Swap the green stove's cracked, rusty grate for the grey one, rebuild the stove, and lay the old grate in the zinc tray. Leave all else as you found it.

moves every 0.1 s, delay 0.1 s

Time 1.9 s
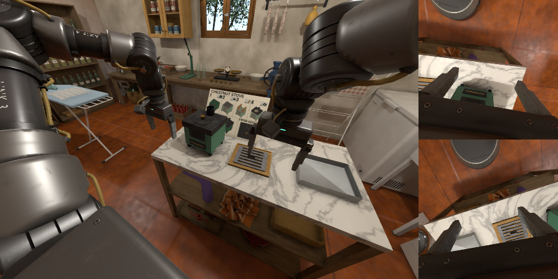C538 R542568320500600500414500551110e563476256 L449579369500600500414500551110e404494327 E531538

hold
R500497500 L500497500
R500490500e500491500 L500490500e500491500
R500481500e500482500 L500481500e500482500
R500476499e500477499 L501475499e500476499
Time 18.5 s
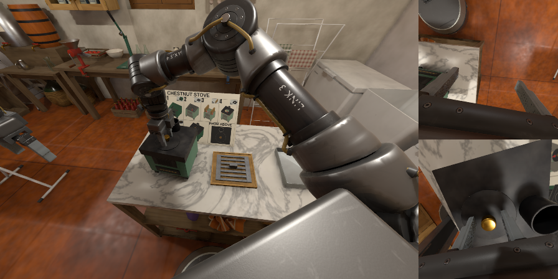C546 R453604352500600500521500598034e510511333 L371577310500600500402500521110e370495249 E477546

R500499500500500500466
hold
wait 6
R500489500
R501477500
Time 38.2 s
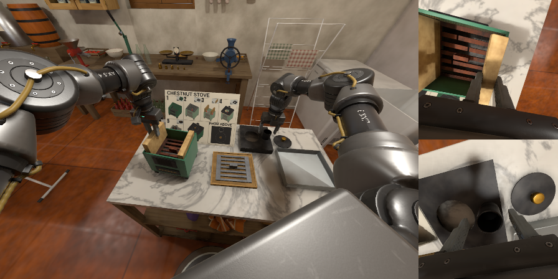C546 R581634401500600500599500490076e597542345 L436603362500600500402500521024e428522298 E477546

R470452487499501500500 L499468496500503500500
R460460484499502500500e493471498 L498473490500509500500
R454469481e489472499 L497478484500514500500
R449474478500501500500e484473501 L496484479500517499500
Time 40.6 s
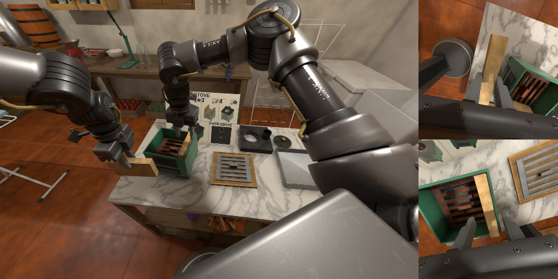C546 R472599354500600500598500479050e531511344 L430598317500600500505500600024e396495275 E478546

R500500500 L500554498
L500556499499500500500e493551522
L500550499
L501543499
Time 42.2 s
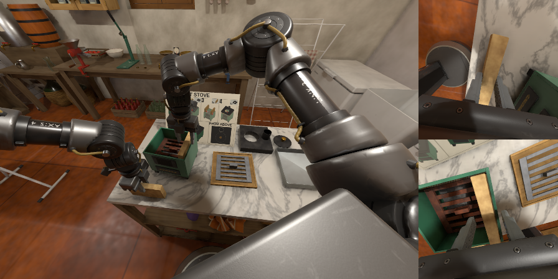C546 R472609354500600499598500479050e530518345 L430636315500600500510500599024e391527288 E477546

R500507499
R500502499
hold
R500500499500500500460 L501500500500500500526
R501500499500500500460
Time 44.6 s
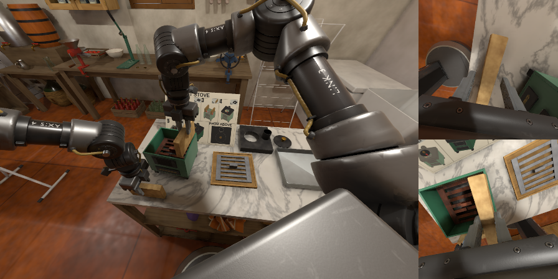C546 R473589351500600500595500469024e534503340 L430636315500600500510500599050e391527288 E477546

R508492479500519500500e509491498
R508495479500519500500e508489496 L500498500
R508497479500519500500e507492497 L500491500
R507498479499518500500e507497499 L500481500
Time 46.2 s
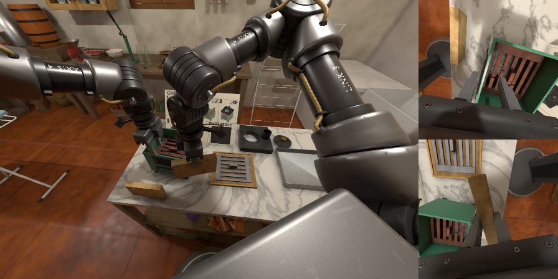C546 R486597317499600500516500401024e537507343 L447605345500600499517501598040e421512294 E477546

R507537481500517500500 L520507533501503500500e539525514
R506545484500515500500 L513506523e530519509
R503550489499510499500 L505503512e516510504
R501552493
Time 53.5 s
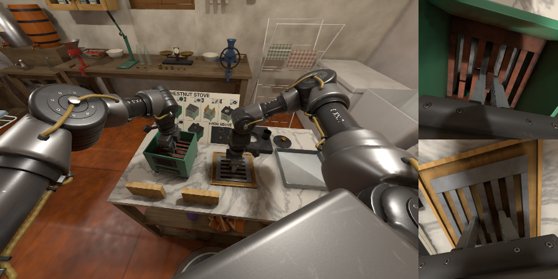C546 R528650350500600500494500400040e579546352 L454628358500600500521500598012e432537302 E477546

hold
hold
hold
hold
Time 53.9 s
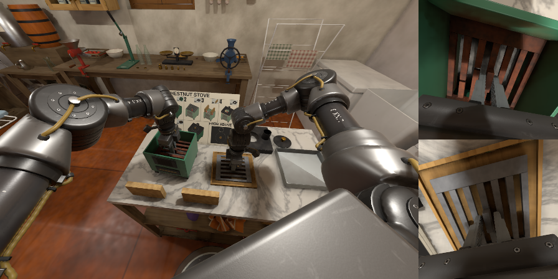C546 R528650350500600500494500400015e579546352 L454628358500600500521500598012e432537302 E477546

hold
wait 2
R500493500 L500492500
R500486500 L500484500
R500479500 L500475500
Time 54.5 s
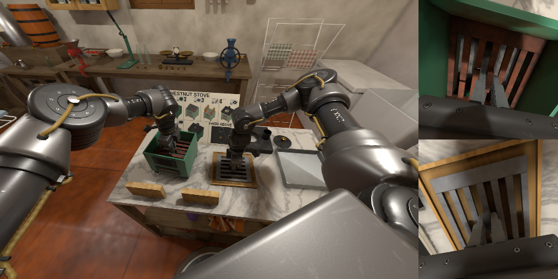C546 R528648350500600500494500400012e579545351 L454625357500600499521501598012e432535301 E477546

R500479498e501483499 L500469498
R499483497e500488499 L500467497
Re500495500 L500469498e500489497
R500496499 L499472499e501482495
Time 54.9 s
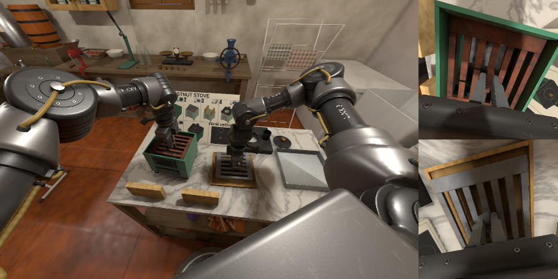C546 R528643350500600500494500400012e580541352 L454615358500600500521500598012e432529301 E477546

L500471501
L500473499
L500477498
L499485498
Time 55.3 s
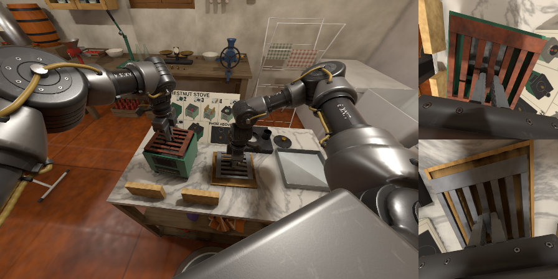C546 R528642350500600500494500400012e580541351 L454604358500600500521500598012e433521298 E477546

hold
hold
hold
L501497498
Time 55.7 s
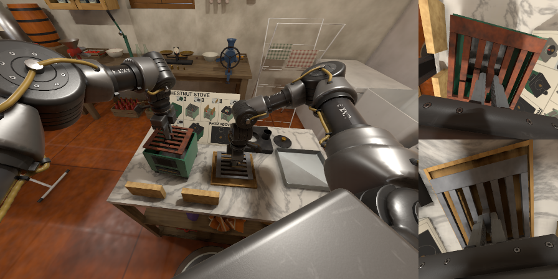C546 R528642350500600500494500400012e580541351 L454603358500600499520500598012e434520298 E477546

hold
L500496497
R500496498 L500496497
R500496498 L501496497
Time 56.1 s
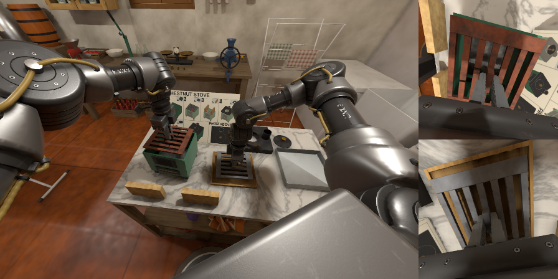C546 R528642350500600500494500400012e580541351 L454603357500600500520500598012e434520298 E477546

R500496498 L501496497
hold
hold
hold
B500500502
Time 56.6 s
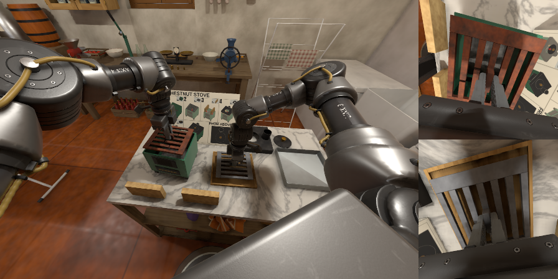C546 R528642350500600500494500400012e580541351 L454603357500600500520500598012e433520298 E477546

B500500514
B500500529
L497497498 B500500536
R496496498 B500500530
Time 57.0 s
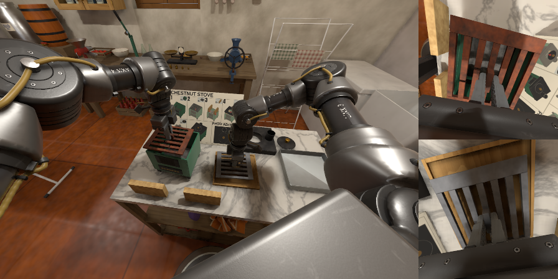C546 R528642350500600500494500400012e577541352 L454603357500600499520501598012e431520297 E477546

R498496498
R503497498 L503496498
R506497499
hold
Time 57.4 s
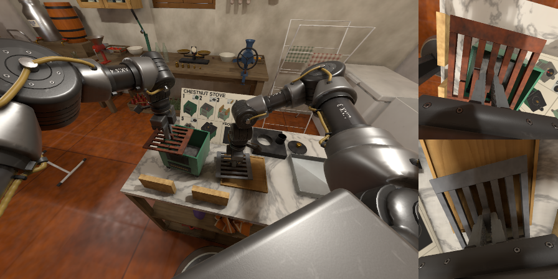C546 R529642350501600500494500400012e581541351 L454603357501600500520500598012e434520298 E478546

hold
hold
hold
hold
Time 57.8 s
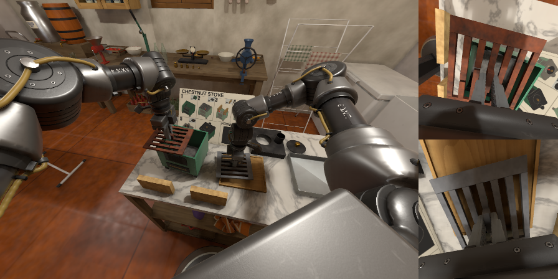C546 R529642350500600500494500400012e581541351 L454603357500600500520500598012e434520298 E477546

hold
R501486499 L493494495
R500473499 L481491491
R498457498 L465487485
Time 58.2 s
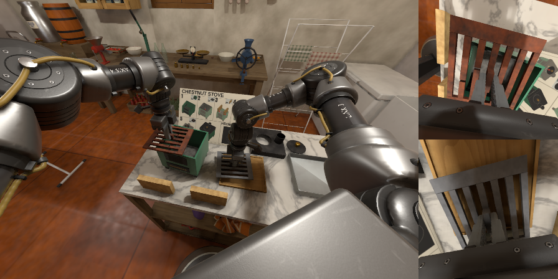C546 R528639349500600500494500400012e580538350 L451602356500600499521501598012e428518297 E477546

R497446497 L457485480
R495439498e504461491 L452483477
R491439500500501500500e498461491 L451483477
R480445503500502500500e485461493 L451483478
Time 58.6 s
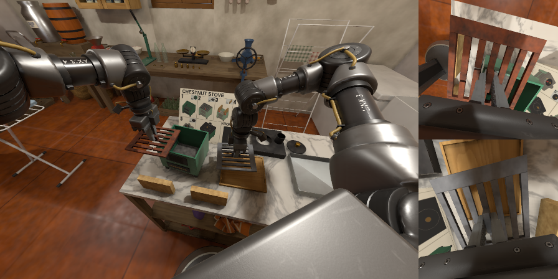C546 R527618350500600500494500400012e583524348 L435598349500600500521500598012e409512291 E478546

R468452505500504500500e470460494 L451484478
R454463506501505500500e457466497 L450483479
R446473507501506500500e449478500 L449483478
R443485508501506500500e446489502 L450483478
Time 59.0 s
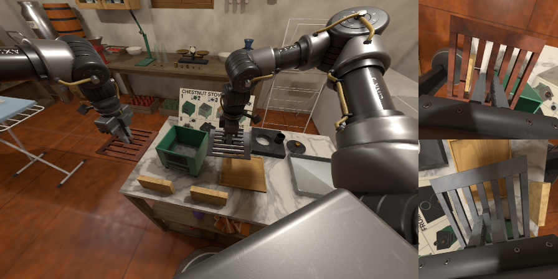C546 R512601352501600500487500401012e567511346 L414592340500600500521500598012e393506280 E477546

R443492509500506501500e445496501 L451484478
R443499509500506501500e443502500 L453483479
R443503508501506501500e442507498 L456484480
R444506508501506500500e443510495 L465487484
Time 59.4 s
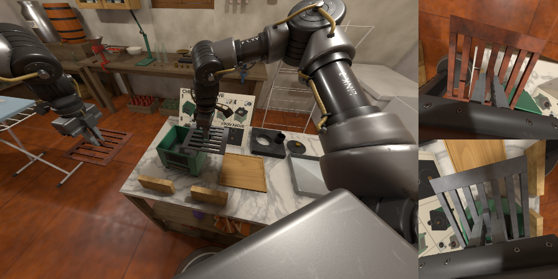C546 R489600356500600499478499402012e543512346 L394586331500600500521500598012e382503269 E477546

R447508507501506500500e445512492 L476490488
R458507506501504501500e456513493 L489492493
R472505505501503501500e471509494 L498495497
R487501503e485504496 L503496499
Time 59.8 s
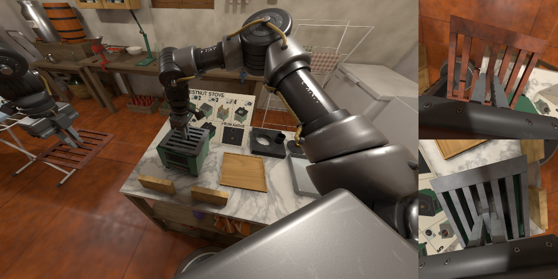C546 R469604358501600500471500404012e525517343 L385584327500600500520500598012e380502266 E478546

Re495500498
hold
hold
hold
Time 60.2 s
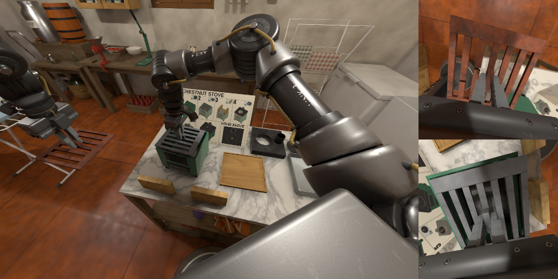C546 R466605359500600500470500405012e523517342 L385584327500600500521500598012e379502266 E477546

R501497499
hold
R503497500 L501496500
hold
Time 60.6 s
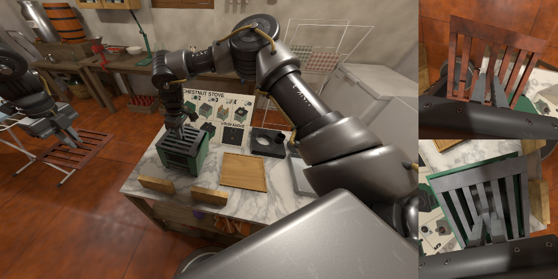C546 R466605359500600500470500404012e524517342 L385584327500600500520500598012e379502266 E477546

hold
hold
R503500503
R505503506
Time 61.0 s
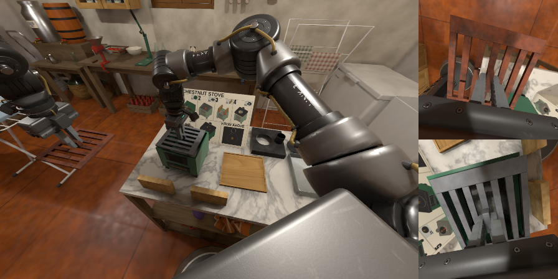C546 R467606360500600500471500404012e524517343 L385584327500600500521500598012e379502266 E477546

R505506505
R503507502
R502508499
R501506498
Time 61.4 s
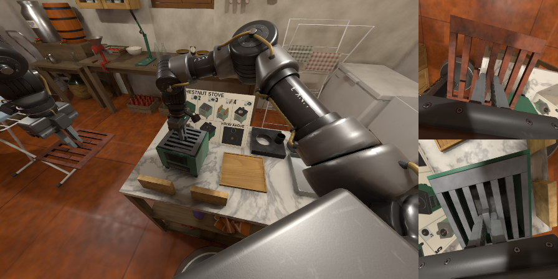C546 R468610362500600500470500404012e524520344 L385584327500600500520500598012e379502266 E477546

R500502498
hold
hold
hold
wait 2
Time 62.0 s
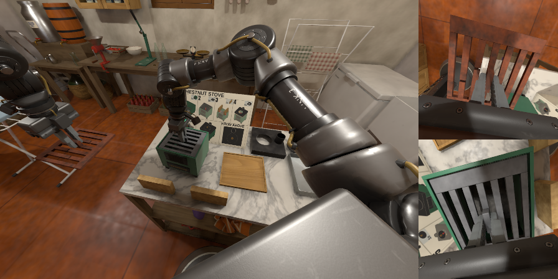C546 R468611362500600500470500404012e524521344 L385584327500600500520500598012e379502266 E477546

R501495498
hold
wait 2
R501505498
R501514498
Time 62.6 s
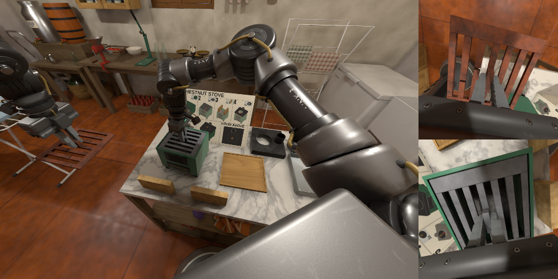C546 R468611361500600500470500404012e524521344 L385584327500600500520500598012e379502266 E477546

R501522499e497514503
R501523499e496516503
R501522499e496514502
R500518498e498513502
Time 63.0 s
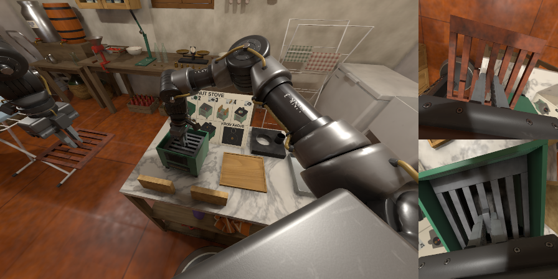C546 R468620361500600500470500404012e523527345 L385584327500600500520500598012e379502266 E477546

R501513498e497510501
R500508498e499507501
R501502499e499502500
hold
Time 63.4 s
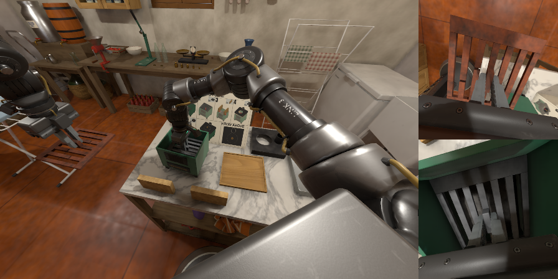C546 R468628361500600500470500405012e522532346 L385584327500600500520500598012e379502266 E477546

hold
hold
hold
R501501499500500500528
hold
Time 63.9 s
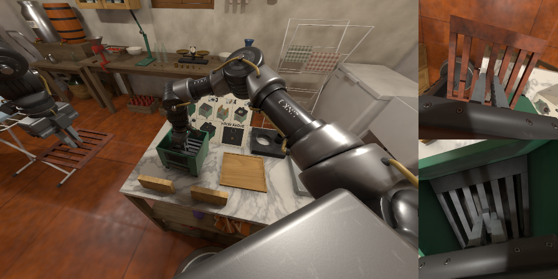C546 R467628362500600500470500405012e522532346 L385584327500600500520500598012e379502266 E477546

hold
hold
hold
hold
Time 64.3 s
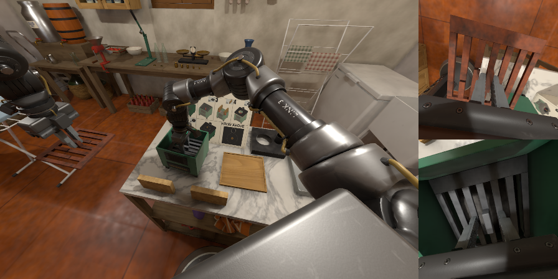C546 R468628362500600500470500404040e522532346 L385584327500600500520500598012e379502266 E477546

R501495499
R501486499
R500474499
R500461499e504472495
R498455495500500500510e504469493
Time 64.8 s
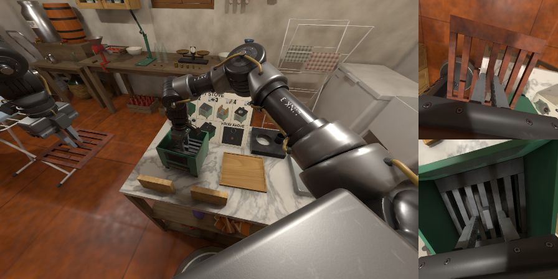C546 R467621361500600500470500404040e523526345 L385584327500600500520500598012e379502266 E477546

R493455487500499500500e499470490
R485465476500498500500e491476488
R476477466500497500500
R471490459500497500500
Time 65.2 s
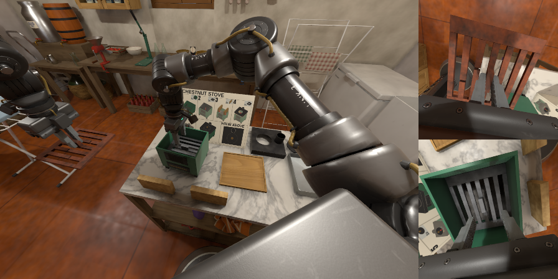C546 R463604355500600501472500404050e520516341 L385583327500600500520500598012e379502266 E477546

R470497456500497500500
R470502456500497500500
R470506457499497500500
R471512458499497500500
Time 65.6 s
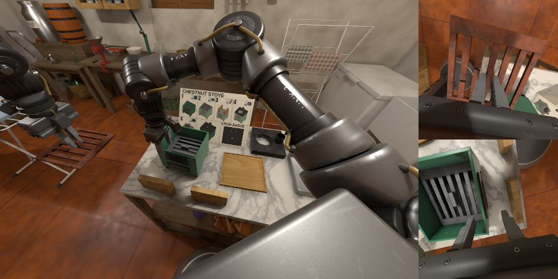C546 R451604337500600501476501403050e508517335 L385584327500600500520500598012e379502266 E477546

R473518460500497500500e469511483
R478527468500497500500e473516486
R486537480
R495538491
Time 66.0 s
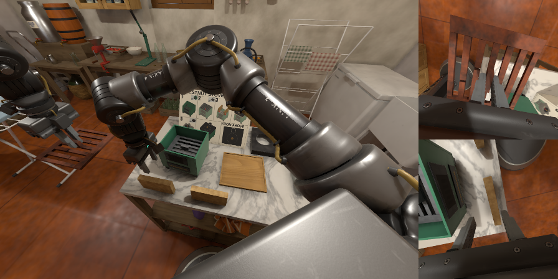C546 R441611323500600500480500402050e499521330 L385584327500600500520500598012e379502266 E477546

R500531498
R501519500
hold
hold
